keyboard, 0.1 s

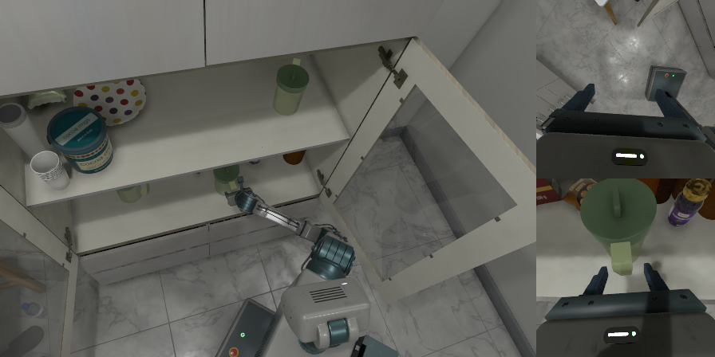R 49 1560 755, -25 77 59, 92 0 38, 65. L -389 1002 -284, 0 100 0, 45 0 89, 110. Camera 2278, 11 88 47, 99 -13 0

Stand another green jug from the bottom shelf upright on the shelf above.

R> a2 f5 w4
